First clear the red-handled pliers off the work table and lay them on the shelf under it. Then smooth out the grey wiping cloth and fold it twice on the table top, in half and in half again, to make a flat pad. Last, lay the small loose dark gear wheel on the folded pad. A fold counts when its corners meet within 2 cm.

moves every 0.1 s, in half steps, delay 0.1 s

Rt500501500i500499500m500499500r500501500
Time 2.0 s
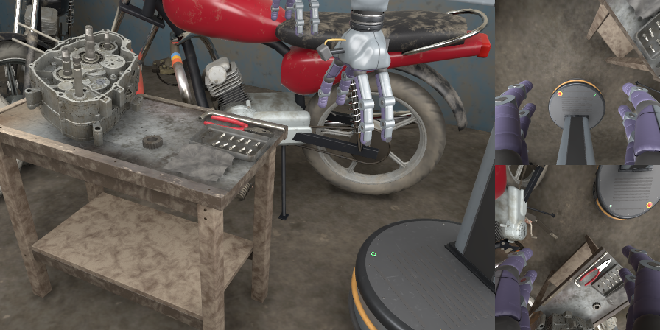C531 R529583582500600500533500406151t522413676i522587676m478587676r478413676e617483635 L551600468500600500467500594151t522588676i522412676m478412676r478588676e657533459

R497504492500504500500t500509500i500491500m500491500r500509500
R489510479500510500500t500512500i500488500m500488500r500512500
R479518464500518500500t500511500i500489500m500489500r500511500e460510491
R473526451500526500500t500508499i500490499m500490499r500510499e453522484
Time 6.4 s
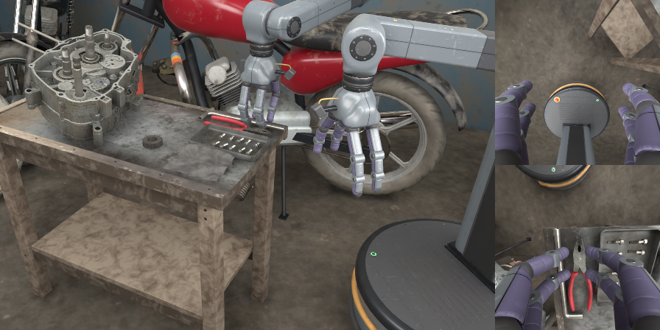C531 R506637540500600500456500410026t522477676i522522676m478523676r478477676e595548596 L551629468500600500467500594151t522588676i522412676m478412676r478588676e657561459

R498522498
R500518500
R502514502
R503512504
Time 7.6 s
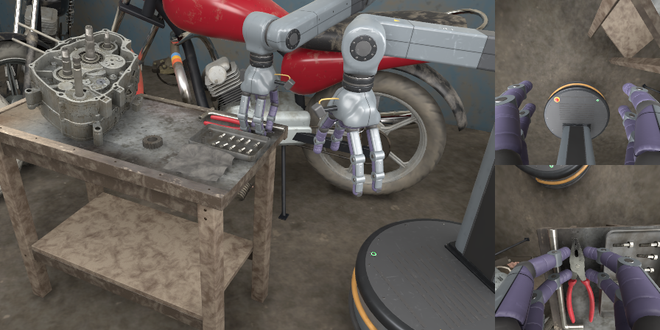C531 R506643540499600500456500410019t522480676i522519676m478523676r478480676e595549595 L551629468500600500467500594151t522588676i522412676m478412676r478588676e657561459

Ri500495500
Rt500499500i500499500
Rt500509497i500489495m500489496r500511496
Rt500517494i500478490m500477491r500523491
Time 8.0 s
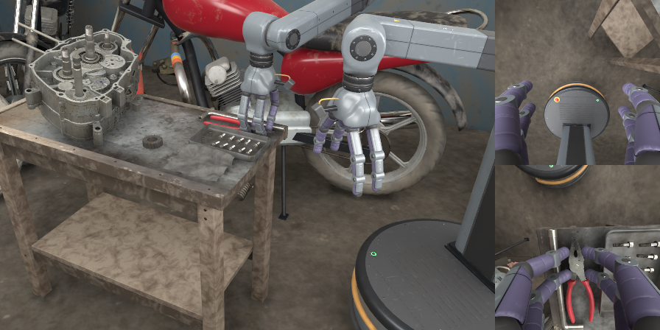C531 R506644540499600500456500410019t522478676i522516676m478522676r478479675e595549594 L551629468500600500467500594151t522588676i522412676m478412676r478588676e657561459

Rt500523490i500469484m500468485r500532485
Rr500528487
Rr500527488
hold
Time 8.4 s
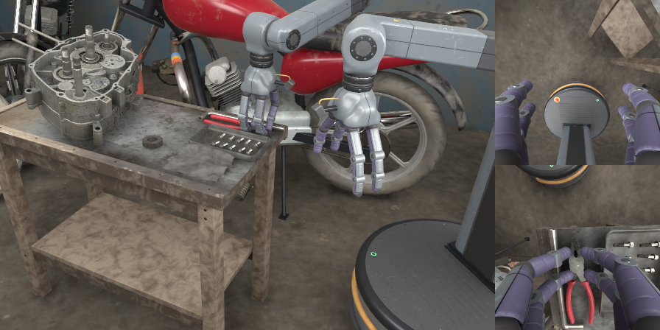C531 R506644540499600500456500410014t522481675i522514675m478520674r478483674e595549594 L551629468500600500467500594151t522588676i522412676m478412676r478588676e657561459

hold
R500494500m500471487
R500482500
R500464500
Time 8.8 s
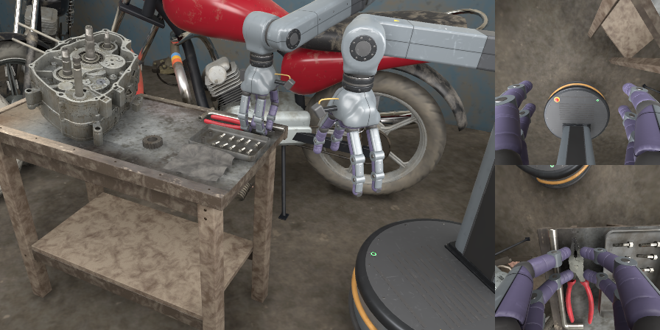C531 R506643540500600501456500410014t522480675i522513675m478519674r478483675e595549594 L551629468500600500467500594151t522588676i522412676m478412676r478588676e657561459

R500448502t500520491i500476488m500475489r500525488
R499434504t500523490i500473486m500473488r500529485
R500428512
R499446534498500500500
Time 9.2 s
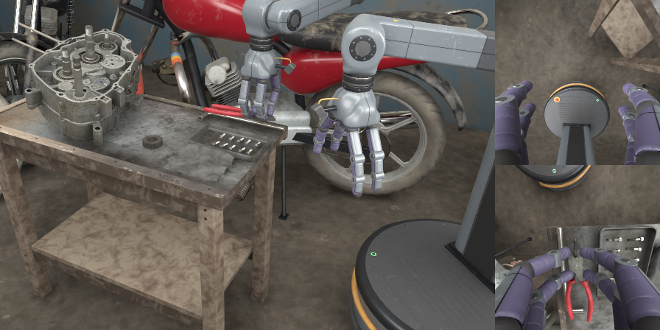C531 R506631541500600500456500410014t522480675i522513674m478518674r478483675e595547598 L551629468500600500467500594151t522588676i522412676m478412676r478588676e657561459

R498474561496500503500i500474487
R497496583497500504500
R499508597497500504500
R499514601495502505500
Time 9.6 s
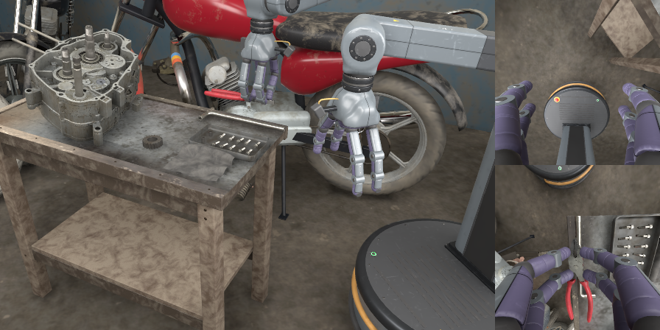C531 R505627555498600497456497410014t522480675i522513674m478518674r478483675e599542607 L551629468500600500467500594151t522588676i522412676m478412676r478588676e657561459

R495516600495502505500
R484516595493500507500
R470514589489500510500
R452514577485500512500
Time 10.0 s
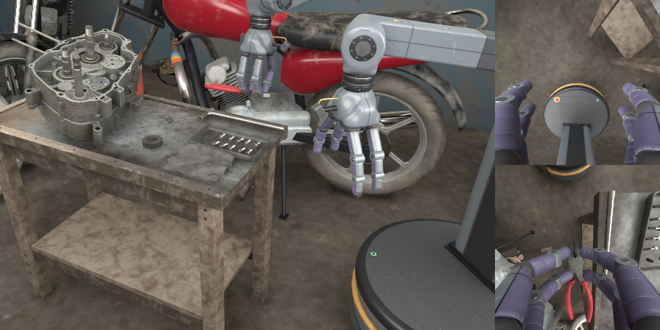C531 R503631577495599491456489411014t522480675i522513674m478518674r478483675e604536617 L551629468500600500467500594151t522588676i522412676m478412676r478588676e657561459

R442512564483500512500
R450508547487500512500 L500500498
R467504529493500509500
R485500512
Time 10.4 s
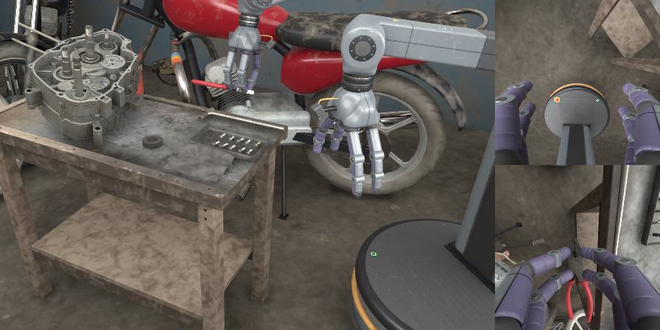C531 R492634589487597479457476413014t522480675i522513674m478518674r478483675e602534617 L551629468500600500467500594151t522588676i522412676m478412676r478588676e657561459

R496496503500500502500t500523489i500475488m500474489r500530484
R502496498500500502500
hold
R500498500
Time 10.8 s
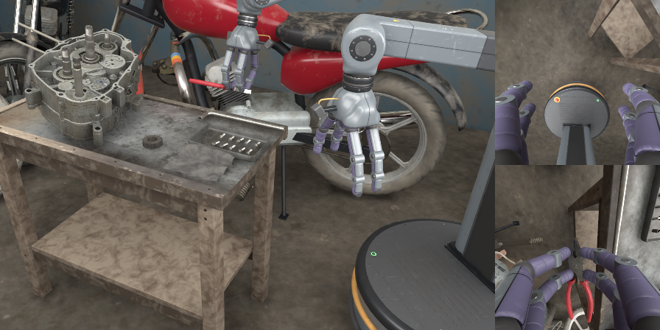C531 R490634590486597478458475413014t522480675i522513674m478518674r478483675e601535617 L551629468500600500467500594151t522588676i522412676m478412676r478588676e657561459

R500502500e503508496 L500502500
R500508500e503514496 L500510500e500510500
R502514500e502518500 L500518500e500518500
R500520500e502524502 L502524500e500524500
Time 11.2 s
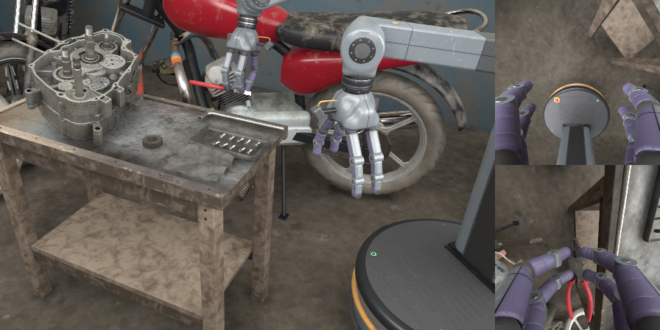C531 R490635590486597478458475413014t522480675i522513674m478518674r478483675e601536616 L551630468500600500467500594151t522588676i522412676m478412676r478588676e657562459

R500528500e502530502 L502530500e500532500
R500534498e502538502 L500536500e500538500
R502540500e502542500 L500542500e500540500
R500546500e500542498 L500548500e500540500
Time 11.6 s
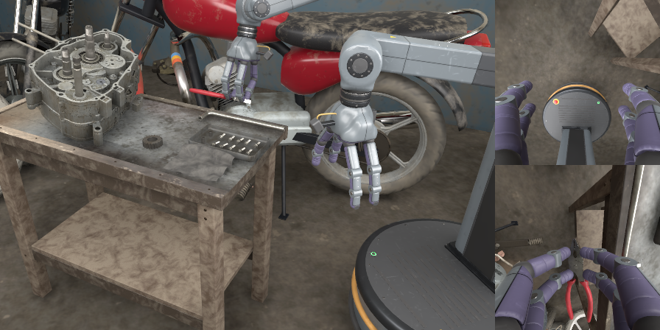C531 R490643590486597478458475413014t522480675i522513674m478518674r478483675e601543616 L551638468500600500467500594151t522588676i522412676m478412676r478588676e657569459

R500546500e500542498 L502548498e500540500
R500542500e502540500 L500544498e500540500
R502536500t500524489i500476489r500531483e502538502 L500538500e500540500
R502534500e502538502 L500536500e500540500
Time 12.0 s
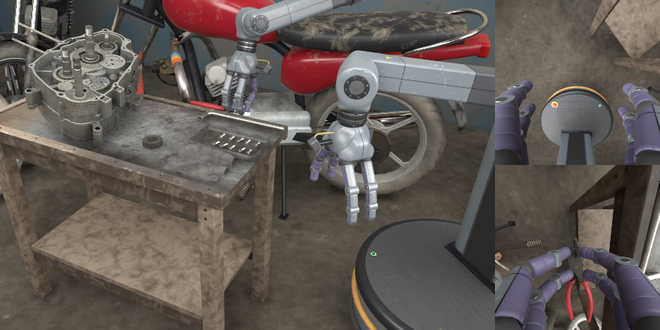C531 R490653590486597478458475413014t522480675i522513674m478518674r478483675e601552615 L551649468500600500467500594151t522588676i522412676m478412676r478588676e657578459

R500536500e502540502 L502538500e500540500
R500540500e502540500 L502540500e500540500
R500536500e502538502 L500538500e500540500
R500536500e502538502 L500540500e500540500
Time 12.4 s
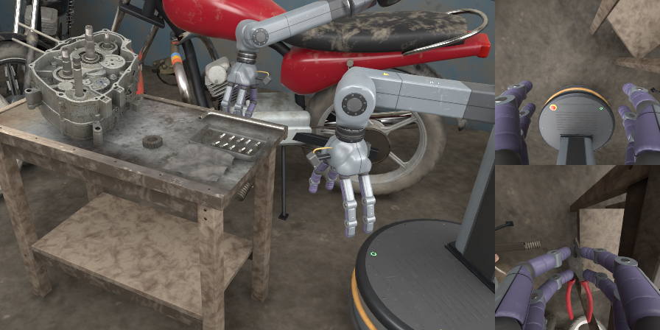C531 R490661590486597478458475413014t522480675i522513674m478518674r478483675e601561615 L551657468500600500467500594151t522588676i522412676m478412676r478588676e657587459

R500536500e502540502 L500538500e500540500
R502536500e502540502 L500538498e500540500
R500538500e502540502 L500540498e500540500
R500538500e502540502 L502540500e500540500
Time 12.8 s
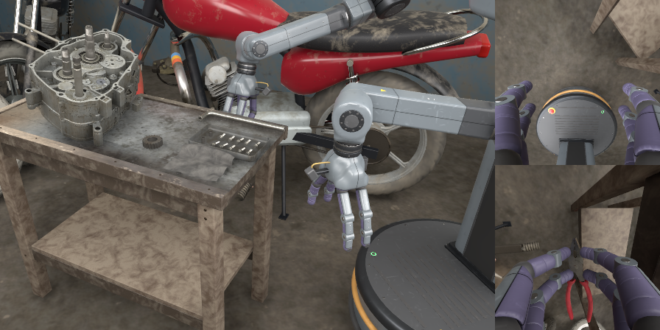C531 R490670590486597478458475413014t522480675i522513674m478518674r478483675e601570615 L551665468500600500467500594151t522588676i522412676m478412676r478588676e657596459

R500536500e502540502 L502538500e500540500
R500534500e503538504 L500538500e500540500
R500538500e502540502 L500542500e500540500
R500538500e502540502 L500540500e500540500
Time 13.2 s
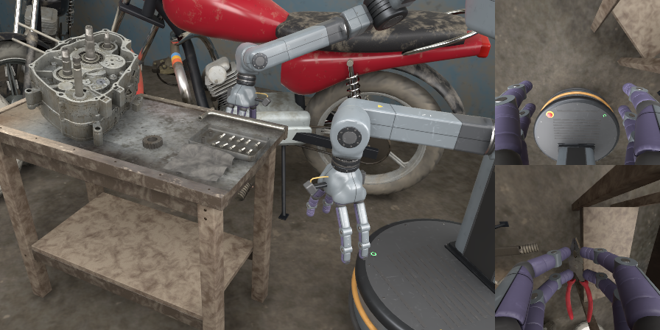C531 R490680590486597478458475413014t522480675i522513674m478518674r478483675e601579616 L551676468500600500467500594151t522588676i522412676m478412676r478588676e657605459

R500536500e502540502 L500538500e500540500
R500534500i501477490m501475489r500531482e502538502 L500536500e500540500
R502538500e502540502 L502540500e500540500
R502538500e502540502 L500540500e500540500
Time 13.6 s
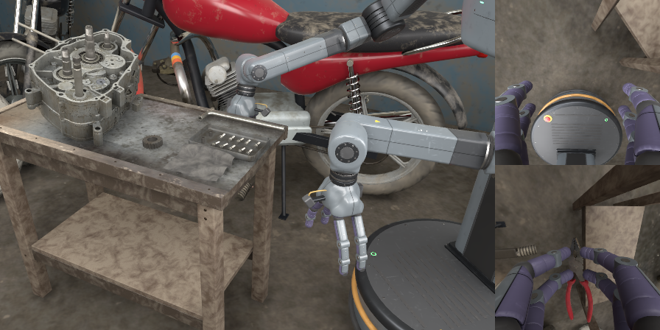C531 R490689590486597478458475413014t522480675i522513674m478518674r478483675e601588615 L551684468500600500467500594151t522588676i522412676m478412676r478588676e657614459

R500538500e502540502 L500540498e500540500
R500536500e502540502 L500538498e500540500
R500536500e502540502 L502538500e500540500
R500536500e502540502 L502540500e500540500
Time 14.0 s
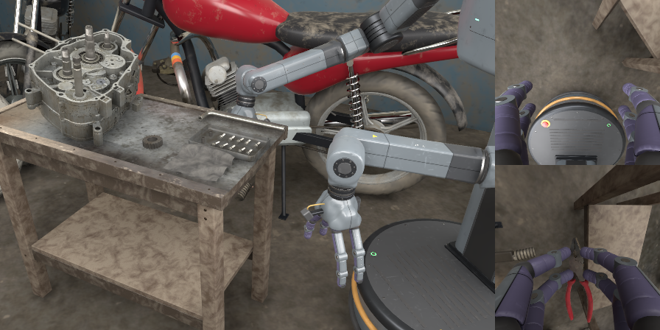C531 R490698590486597478458475413014t522480675i522513674m478518674r478483675e601597616 L551693468500600500467500594151t522588676i522412676m478412676r478588676e657623459

R500536500e502540502 L500540500e500540500
R500538500e502540502 L500540500e500540500
R500540500e502540502 L500540500e500540500
R500538500e502540502 L500540500e500540500
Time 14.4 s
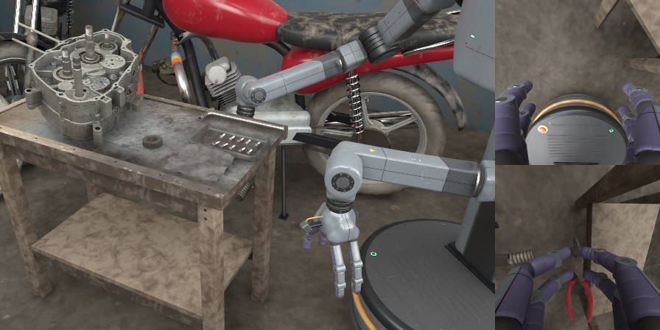C531 R490705590486597478458475413014t522480675i522513674m478518674r478483675e601606615 L551701468500600500467500594151t522588676i522412676m478412676r478588676e657632459

R500534500e502538502 L500538500e500540500
R500536500t499524488i501477490m501475489r501532481e502538502 L500540500e500540500
R500538502e502540502 L500540500e500540500
R500536500e502540502 L500538500e500540500
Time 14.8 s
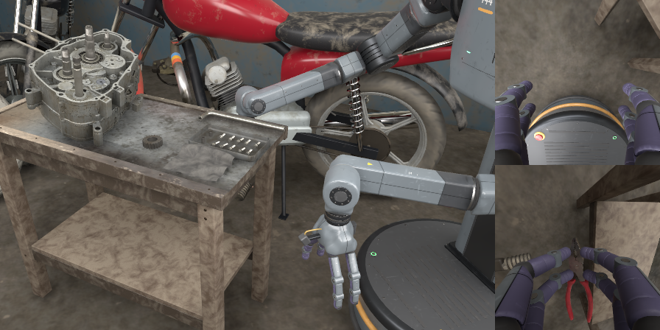C531 R490714590486597478458475413014t522480675i522513674m478518674r478483675e601615616 L551710468500600500467500594151t522588676i522412676m478412676r478588676e657640459

R500530500e504538503 L500532500e500540500
R502524500e505534505 L502526500e502540502
R502518500e503524506 L502520498e502528502
R500510500e502514502 L500514500e500516500
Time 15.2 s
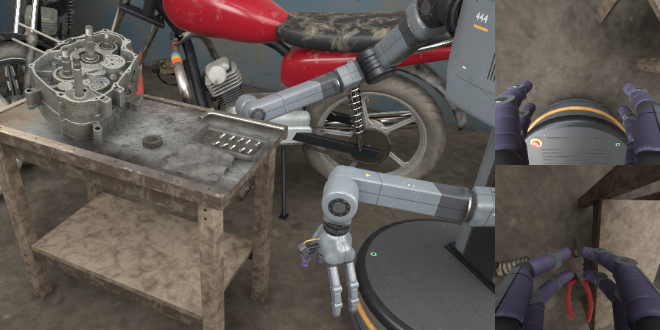C531 R490722590486597479458475413014t522481675i522514675m478519674r478483675e602623616 L551717468500600500467500594151t522588676i522412676m478412676r478588676e657649459

hold
hold
hold
hold
R494506489499500504500
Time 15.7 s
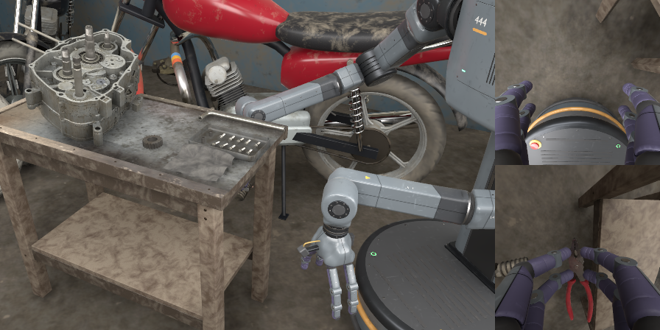C531 R490723590486597478458475413014t522481675i522514675m478519675r478483675e602625616 L551719468500600500467500594151t522588676i522412676m478412676r478588676e657651459

R489514477495500507500
R480528458489500510500
R472540445485500512500
R467546434483498512500
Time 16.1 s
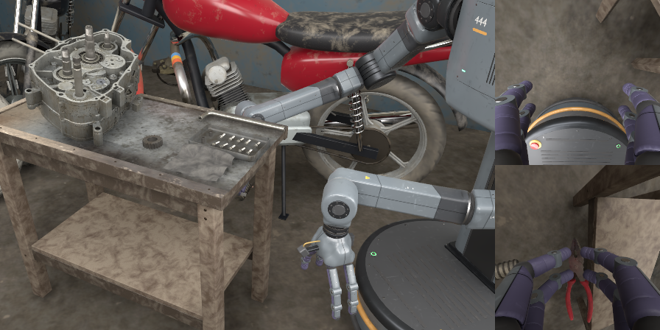C531 R488727585483595474459469414014t522481675i522514675m478519674r478483675e601628613 L551719468500600500467500594151t522588676i522412676m478412676r478588676e657651459

R464544430483498512500
R464542426484500514500t500517493i500473485m500474487r500527486
R464540426485500512500
R464536428487500510500
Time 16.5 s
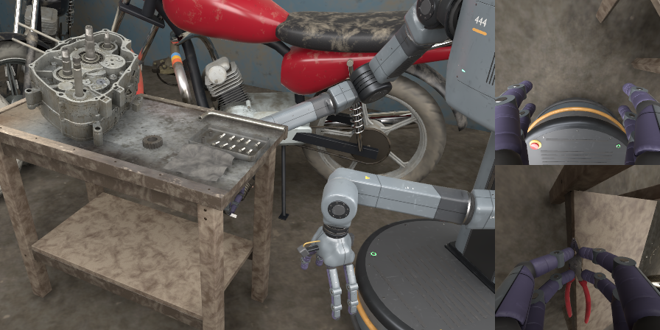C531 R481736571477590463462456418006t522486673i522512674m478515673r478485674e595635601 L551719468500600500467500594151t522588676i522412676m478412676r478588676e657651459

R466528430491500509500i500474486m500480490
R475520447495500507500
R484510468497500504500
R494506487
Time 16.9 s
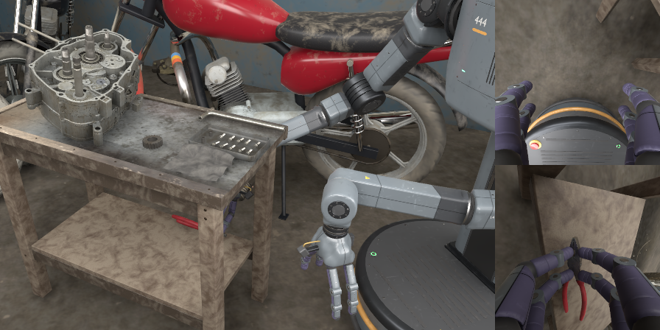C531 R472744554471584455466447423006t523485674i522510673m478509671r478483676e588638590 L551719468500600500467500594151t522588676i522412676m478412676r478588676e657651459

hold
hold
hold
hold
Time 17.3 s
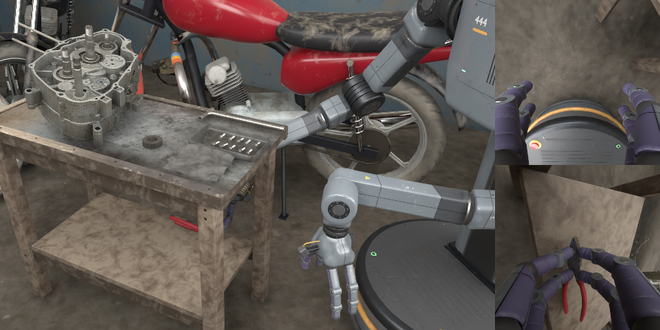C531 R471745552469584455467446423006t523485675i522510673m478509671r478483675e587639589 L551719468500600500467500594151t522588676i522412676m478412676r478588676e657651459

R502504500
R502510500
R502512500
R500512500
R500498500500500500500
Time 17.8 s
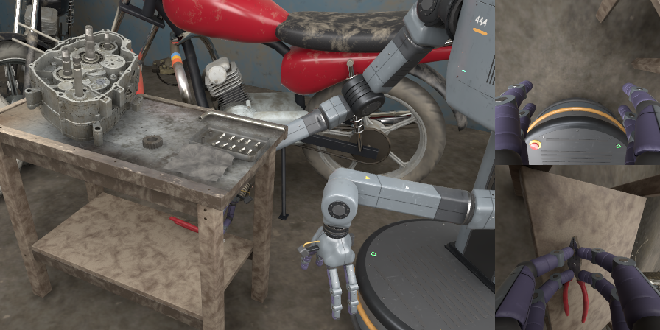C531 R471746552469584455467446423005t523485675i522509673m478510671r478484675e587639588 L551719468500600500467500594151t522588676i522412676m478412676r478588676e657651459

hold
hold
hold
hold
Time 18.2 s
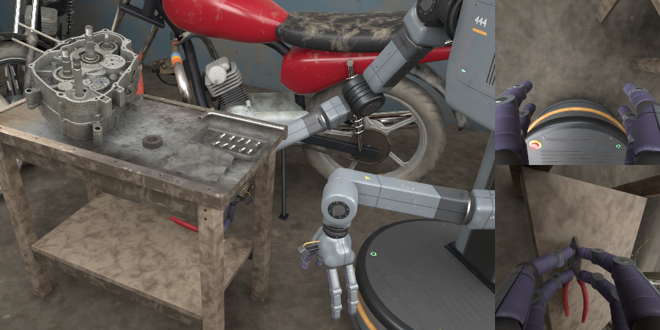C531 R472746552469584455467446423005t523485675i522509673m478510671r478484675e587639588 L551719468500600500467500594151t522588676i522412676m478412676r478588676e657651459

hold
R500500500498500498500t499517492i500477488m500481491r500528486
Rt499509495i500489494m500491496r500517492
R500500500t499495499i500508500m500508502r500499498
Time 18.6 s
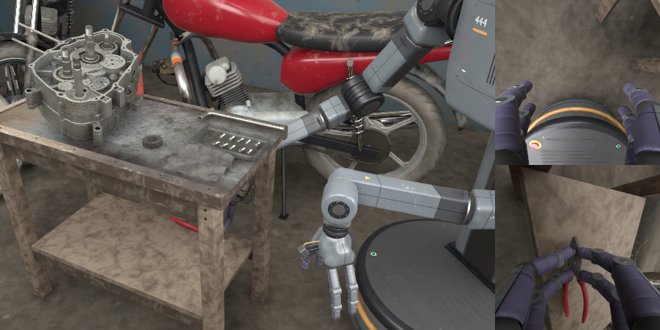C531 R471746552470583454466445423005t523485675i522509673m478510672r478484675e587639588 L551719468500600500467500594151t522588676i522412676m478412676r478588676e657651459

Rt499488501i500518503m500517504r500489501
Rt500486502i500521504m500519504r500486501
Rt500491502i500514503m500513503r500488502
Ri500505501m500505501r500495501
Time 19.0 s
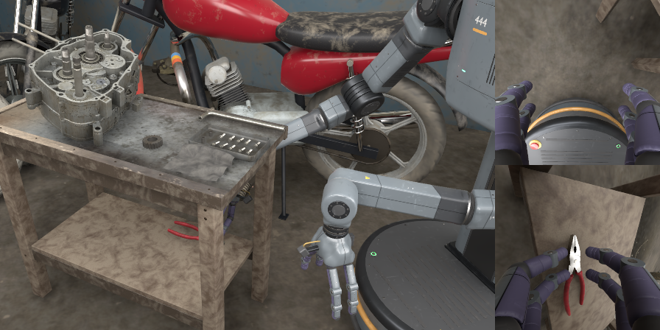C531 R471746552470583454466445423034t522473675i522526676m478526675r478474675e587639588 L551719468500600500467500594151t522588676i522412676m478412676r478588676e657651459

hold
R500494500m500499500
R500476502
R505462509502500498500
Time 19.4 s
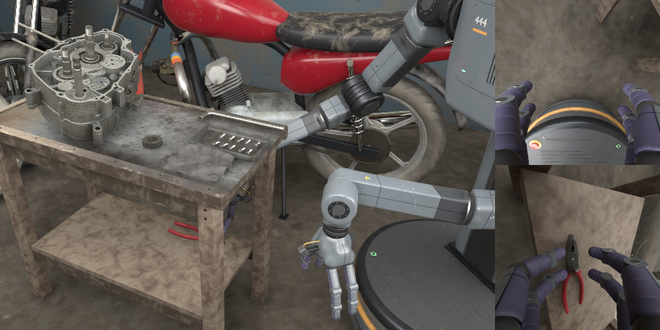C531 R472745552470583454466445423038t522471676i522528676m478528676r478471676e587639588 L551719468500600500467500594151t522588676i522412676m478412676r478588676e657651459

R517460534507500495500
R528464557511500492500
R536468572513500488500
R539472580515500488500
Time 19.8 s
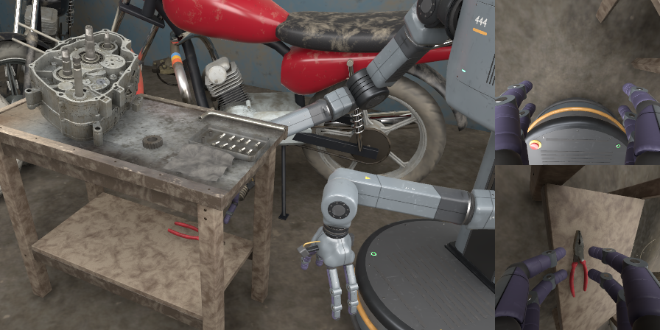C531 R476736562474588459464452420038t522471676i522528676m478528676r478471676e592637597 L551719468500600500467500594151t522588676i522412676m478412676r478588676e657651459

R539472582517500488500
R539472580517500488500
R537472578517500488500
R534478570515500488500
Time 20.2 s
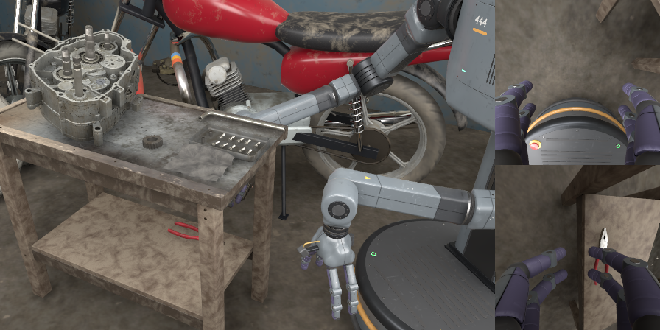C531 R485730580481594471460466415038t522471676i522528676m478528676r478471676e598631609 L551719468500600500467500594151t522588676i522412676m478412676r478588676e657651459

R523484551509500493500
R514490530505500495500
R508496513
hold
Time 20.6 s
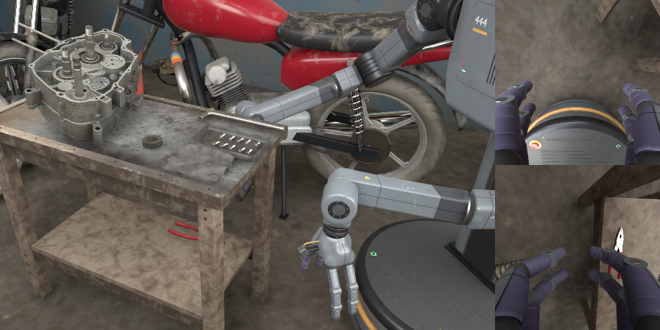C531 R490727590486596477458474413038t522471676i522528676m478528676r478471676e600626615 L551719468500600500467500594151t522588676i522412676m478412676r478588676e657651459

hold
hold
E500496
E500476
E500448
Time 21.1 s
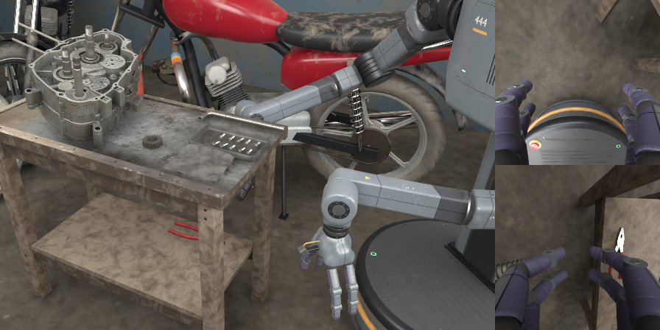C531 R490727590487596477458474413038t522471676i522528676m478528676r478471676e600626615 L551719468500600500467500594151t522588676i522412676m478412676r478588676e657651459

E500426
E500424
E500445
hold
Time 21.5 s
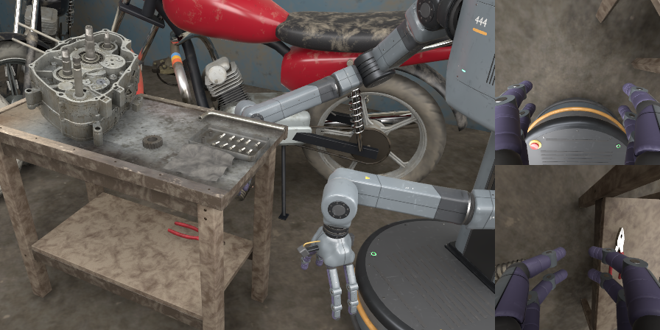C531 R490727590487596477458474413038t522471676i522528676m478528676r478471676e600626615 L551719468500600500467500594151t522588676i522412676m478412676r478588676e657651459

hold
hold
hold
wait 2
R502482502
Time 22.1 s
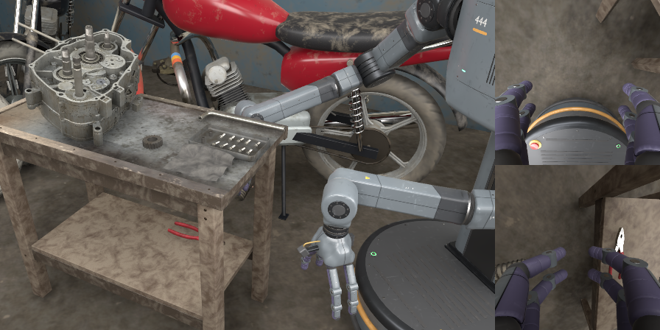C531 R490727590487596477458474413038t522471676i522528676m478528676r478471676e600626615 L551719468500600500467500594151t522588676i522412676m478412676r478588676e657651459

R503462504
R503432508
R505410507
R504396503502500498500
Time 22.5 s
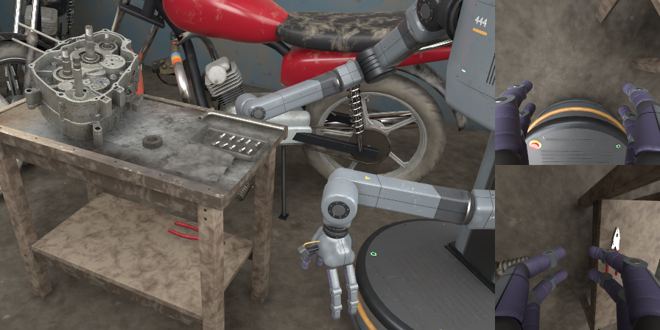C531 R490719591486596478458474413038t522471676i522528676m478528676r478471676e602623619 L551719468500600500467500594151t522588676i522412676m478412676r478588676e657651459

R502394500503500496500
R497392496503500496500
R497392494505498493500
R497392494505498493500
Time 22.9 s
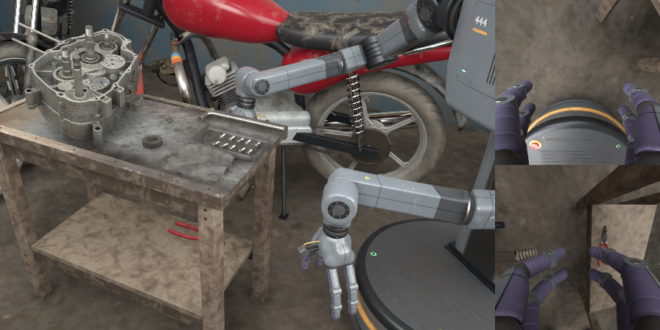C531 R491699592487597480457476413038t522471676i522528676m478528676r478471676e604614626 L551719468500600500467500594151t522588676i522412676m478412676r478588676e657651459

R495394491503500496500
R492396487503500496500
R487396482505500495500
R482398474505500495500
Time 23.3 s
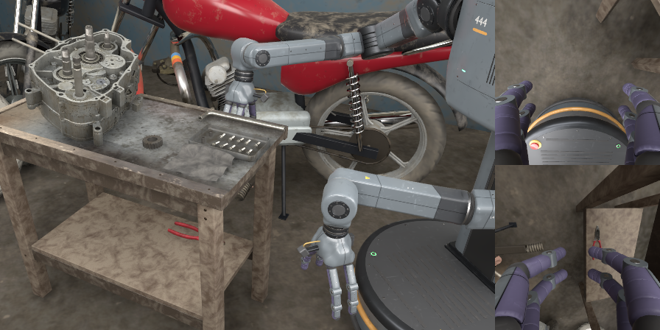C531 R490675590490598483457480412038t522471676i522528676m478528676r478471676e601608629 L551719468500600500467500594151t522588676i522412676m478412676r478588676e657651459

R477402467503500496500
R472404459503500496500
R472408455504500497500e439444500
R474422457502500498500m500502500e448440501
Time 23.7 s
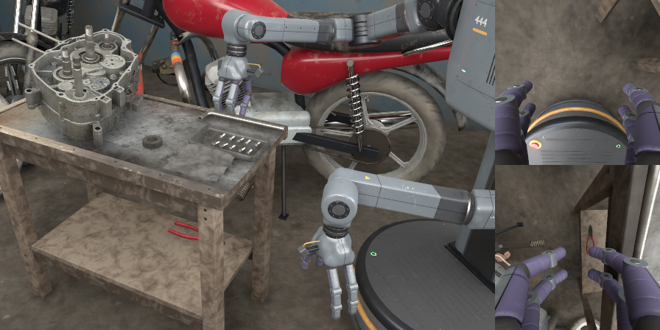C531 R485651583494599488456486411035t522471676i522526676m478526676r478471676e590599630 L551719468500600500467500594151t522588676i522412676m478412676r478588676e657651459

R477438465502500498500e455462492
R478446469502500500500i500501500e459496479
R473456463502500498500e452528460
R468462456502500498500e445536449
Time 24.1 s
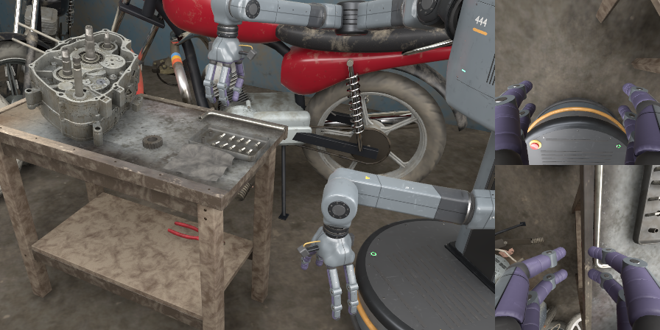C531 R481637575495599490456489411037t522471676i522528676m478528676r478471676e579591628 L551719468500600500467500594151t522588676i522412676m478412676r478588676e657651459

R461468447502500500500t500499500i500502500m500501500r500499500
R451480438504500499500
R442492429504500499500t500498500i500502500m500502500r500498500
R437502420504500499500m500502500
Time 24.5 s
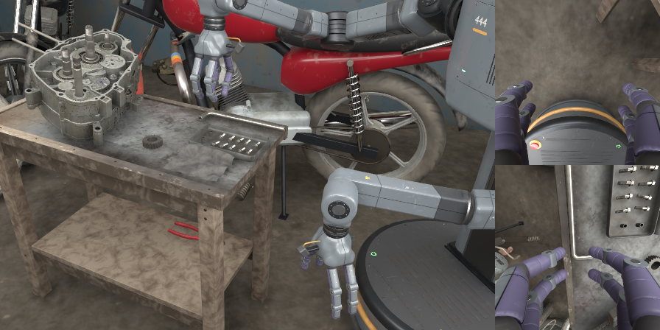C531 R471629563497600492456492411039t522471676i522529676m478529676r478471676e565598615 L551719468500600500467500594151t522588676i522412676m478412676r478588676e657651459

R434508416504500499500t500498500i500502500m500503500r500498500
R432512416504500499500r500498500e437480418
R432514416504500499500t500498500i500503500m500503500r500497500e442472417
R433512418504500501500t500498500
